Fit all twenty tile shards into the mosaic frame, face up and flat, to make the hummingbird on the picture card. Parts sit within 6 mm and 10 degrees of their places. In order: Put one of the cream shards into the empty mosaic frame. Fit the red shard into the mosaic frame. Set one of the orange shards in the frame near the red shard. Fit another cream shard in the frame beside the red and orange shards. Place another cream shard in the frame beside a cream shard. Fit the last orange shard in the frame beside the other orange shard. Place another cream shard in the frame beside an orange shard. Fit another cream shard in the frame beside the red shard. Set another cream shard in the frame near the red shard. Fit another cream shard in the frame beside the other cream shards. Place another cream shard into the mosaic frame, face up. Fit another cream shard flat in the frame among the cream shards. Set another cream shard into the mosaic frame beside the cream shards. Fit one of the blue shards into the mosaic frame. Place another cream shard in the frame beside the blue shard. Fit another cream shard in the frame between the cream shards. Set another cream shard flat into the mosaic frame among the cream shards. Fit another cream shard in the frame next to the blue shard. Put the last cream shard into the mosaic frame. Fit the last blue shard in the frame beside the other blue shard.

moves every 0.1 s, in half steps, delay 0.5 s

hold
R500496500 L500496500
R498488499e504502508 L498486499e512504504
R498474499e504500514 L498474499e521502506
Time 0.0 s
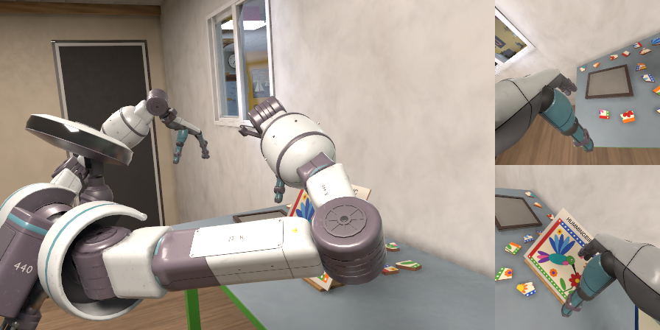C510 R529572534500600499573500569119t521486652i530630654m506630655e538566415 L440557651500600500428500431119t521514652i530370654m506370654e324566639

R500464500e502490514 L500464500e520494503
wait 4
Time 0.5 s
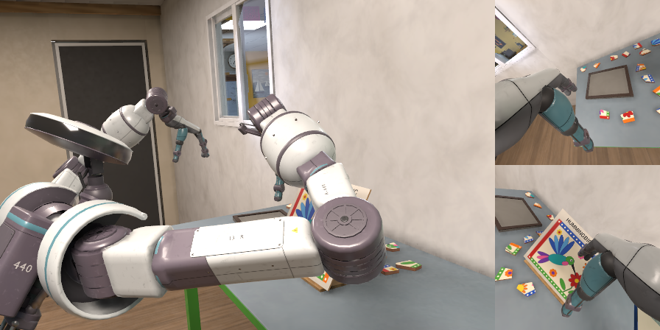C510 R528569534500600500573500569119t521486652i530630654m506630655e538566417 L440554651500600500428500431119t521514652i530370654m506370654e327566640

hold
hold
hold
hold
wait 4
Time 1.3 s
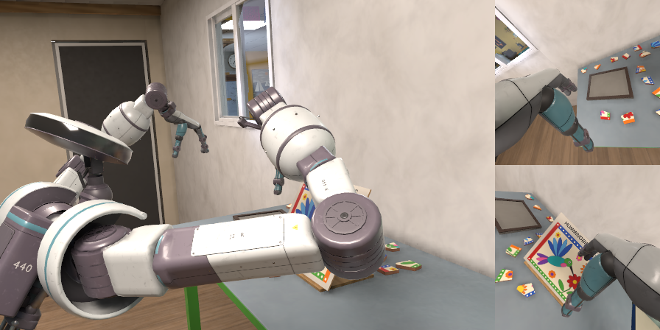C510 R529567534500600499573500569119t521486652i530630654m506630655e539565418 L439551651500600500428500431119t521514652i530370654m506370654e328565640

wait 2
B501501499
B503504495
B505509488
B509515480
B512520474
B515524469
B518527464
B520530459
B522533455
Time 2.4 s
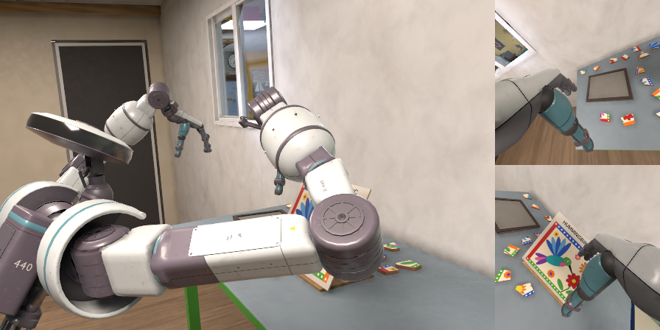C510 R530567532500600500575500566119t521486652i530630654m506630655e536565416 L445551652500600500425500433119t521514652i530370654m506370654e333565645

B523535453
B524536452
B524536451
B524535451
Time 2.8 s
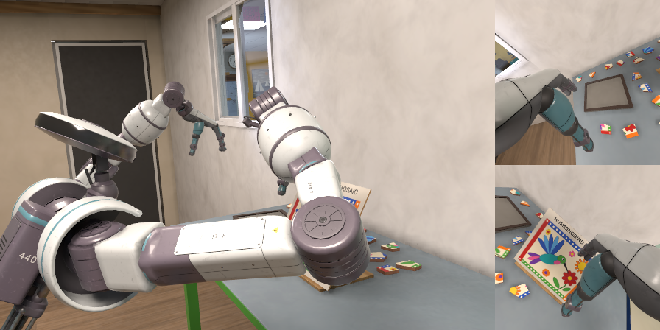C510 R534567529500600499581500558119t521486652i530630654m506630655e528565412 L461551656500600500419500442119t521514652i530370654m506370654e350565661

B523534453
B521533455
B520531459
B518528463
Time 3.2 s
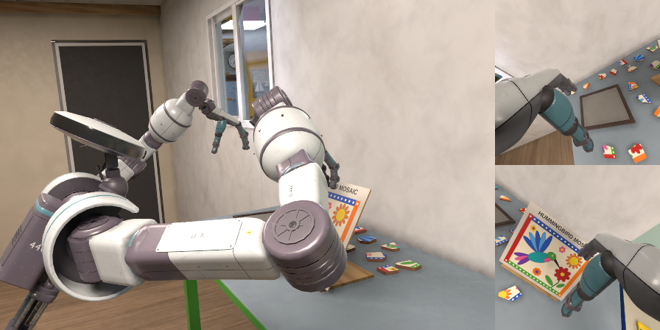C510 R537567524500600499588500547119t521486652i530630654m506630655e519565409 L482551659500600500412500452119t521514652i530370654m506370654e368565676

B515524468
B512519473
B510514480
B506510487
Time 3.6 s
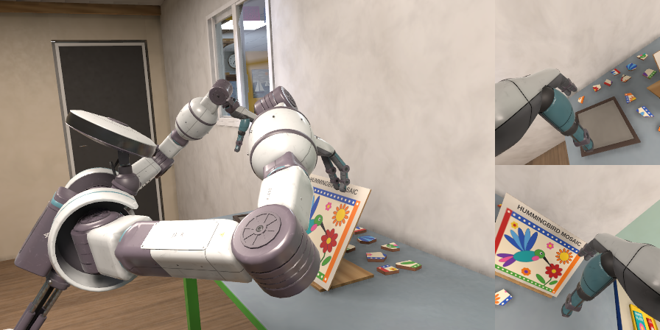C510 R541567517500600499594500535119t521486652i530630654m506630655e506565406 L505551659500600500406500465119t521514652i530370654m506370654e395565691

B503505494
hold
hold
hold
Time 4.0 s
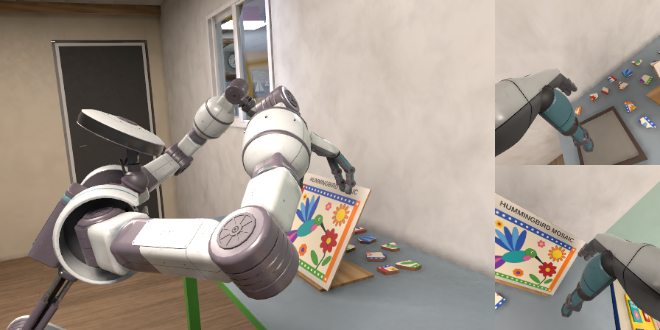C510 R543567512500600499597500526119t521486652i530630654m506630655e497565405 L520551657500600500404500474119t521514652i530370654m506370654e415565700

hold
hold
hold
hold
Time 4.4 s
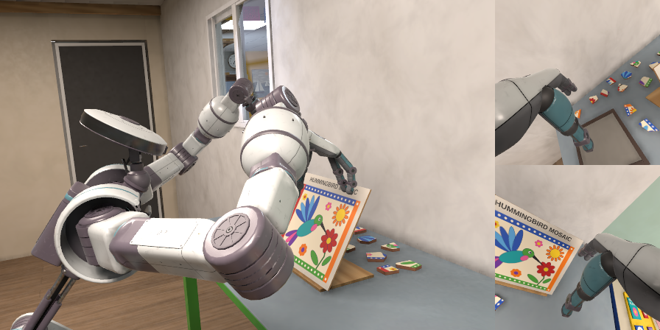C510 R543567512500600499597500524119t521486652i530630654m506630655e495565405 L523551657500600500403500475119t521514652i530370654m506370654e421565702

hold
E504501
E523503
E554508
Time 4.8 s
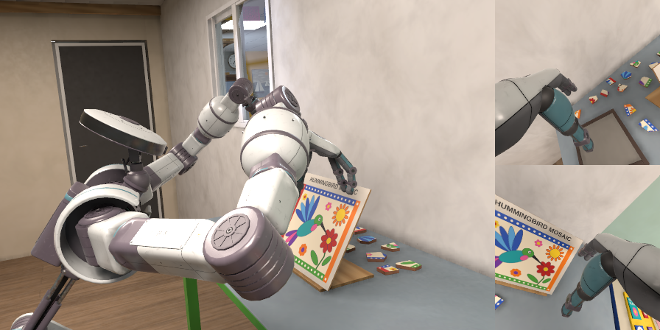C510 R543567511500600499597500524119t521486652i530630654m506630655e495565405 L523551657500600500403500475119t521514652i530370654m506370654e420565702

E588513
E612516
E621517
E611516
E584512
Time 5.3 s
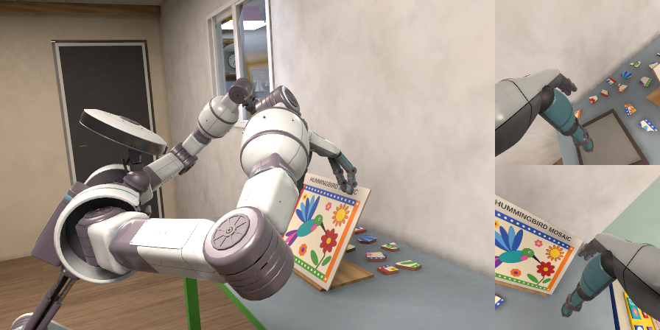C510 R543567511500600499597500524119t521486652i530630654m506630655e495565405 L523551657500600500403500475119t521514652i530370654m506370654e420565702

hold
hold
hold
hold
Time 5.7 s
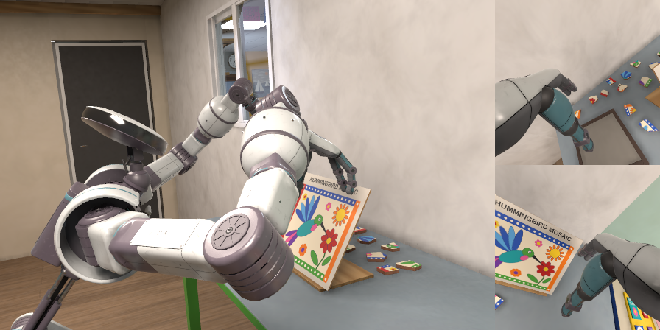C510 R543567511500600499597500524119t521486652i530630654m506630655e495565405 L523551657500600500403500475119t521514652i530370654m506370654e420565702

hold
hold
hold
R500498500 L500498500
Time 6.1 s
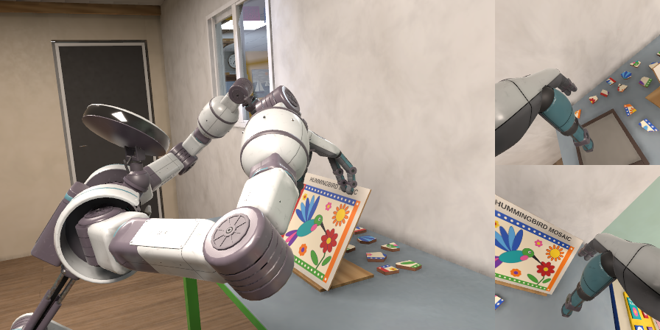C510 R543567511500600499597500524119t521486652i530630654m506630655e495565405 L523551657500600500403500475119t521514652i530370654m506370654e420565702

R500492500e504500505 L500492500e507502499
R499482498e508498507 L497482500e513500497
R499474498e508490509 L497472500e515496493
R498464501e506480508 L499462498e516486492
R498456501e506476511 L499456498502500499500e515478490
R500450500e505470509 L500450500e515472490
R500450500500500500500e502466509 L500450500e517468489
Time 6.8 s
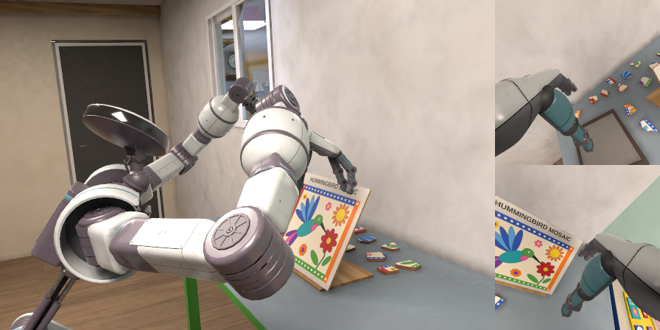C510 R543565511500600500597500524119t521486652i530630654m506630655e496565406 L523550657500600500403500475119t521514652i530370654m506370654e422566701

R500452500e501462507 L502452499e512466490
R500454500e499462506 L500452500e507462492
R500452500e499460506 L500452500e506462492
R500452500e498460504 L500452500e507462492
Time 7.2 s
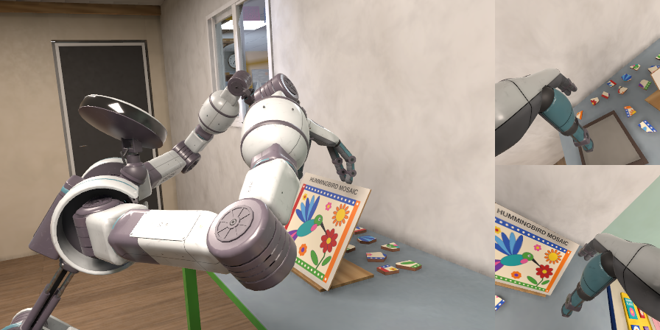C510 R543557511500600500597500524119t521486652i530630654m506630655e497559408 L522541657501600500403501475119t521514652i530370654m506370654e425561699

R500454500e497460503 L500454500e507464492
R500454500e497460503 L500454500e505462493
R500454500499500498500e497458503 L500452500e505462493
R497452500e497458503 L500452500e502460493
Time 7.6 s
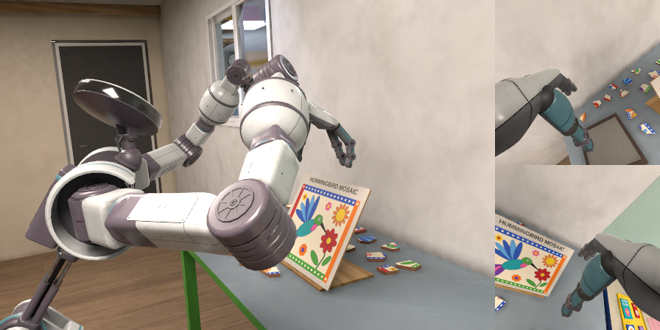C510 R543547511500600500597500525119t521486652i530630654m506630655e497553409 L522531657501600500403501475119t521514652i530370654m506370654e427555698

R497452500e496458501 L499452498e502460493
R500452500502500499500e496456501 L497452500e499458493
R500450500e494452502 L498448501e499456493
R500450500e494452502 L500450500500500497500e499458493
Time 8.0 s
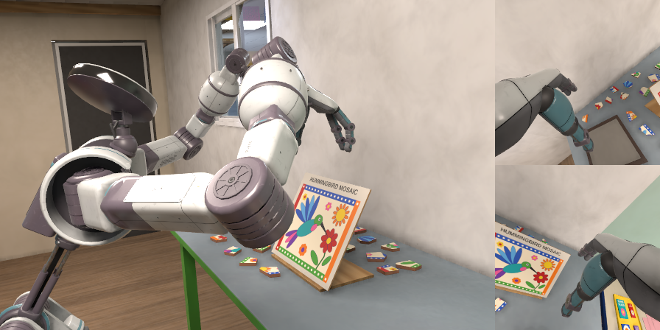C510 R543536511500600500597500524119t521486652i530630654m506630655e497542410 L522520657501600500403501475119t521514652i530370654m506370654e429545696

R500450500e493450501 L499450498e499458493
R500458500e493456501 L500458500500500500500e499462493
R499460498e493460501 L500460500e499462493
R499464498e492462499 L500464500e497466493
